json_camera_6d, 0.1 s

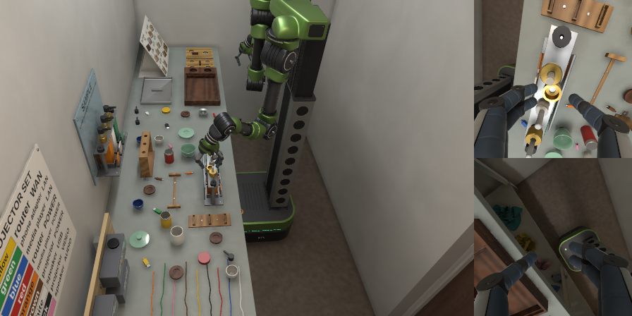R 48 -619 2296, -7 72 69, 94 27 -19, 48, tips 0 -33 145, 12 32 146, -12 32 147. L -124 30 1569, -2 71 71, -96 18 -21, 48, tips 0 33 145, 12 -32 147, -12 -32 147. Base. Camera 1288, 7 -72 -69
{"right": {"position": [0.048, -0.619, 2.296], "rotation": [0.321, -0.640, 0.698, 0.945, 0.270, -0.187], "gripper": 0.048, "thumb": [0.000, -0.033, 0.145], "index": [0.012, 0.032, 0.146], "middle": [-0.012, 0.032, 0.147]}, "left": {"position": [-0.124, 0.030, 1.569], "rotation": [0.277, 0.684, -0.675, -0.960, 0.179, -0.213], "gripper": 0.048, "thumb": [0.000, 0.033, 0.145], "index": [0.012, -0.032, 0.147], "middle": [-0.012, -0.032, 0.147]}, "base": [0.000, 0.000, 0.000]}

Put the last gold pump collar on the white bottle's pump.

{"right": {"position": [0.048, -0.619, 2.296], "rotation": [0.321, -0.640, 0.698, 0.945, 0.270, -0.187], "gripper": 0.049, "thumb": [0.000, -0.034, 0.145], "index": [0.012, 0.032, 0.146], "middle": [-0.012, 0.031, 0.146]}, "left": {"position": [-0.124, 0.042, 1.580], "rotation": [0.278, 0.683, -0.675, -0.960, 0.178, -0.214], "gripper": 0.048, "thumb": [0.000, 0.033, 0.145], "index": [0.012, -0.032, 0.147], "middle": [-0.012, -0.032, 0.147]}, "base": [0.000, 0.000, 0.000]}
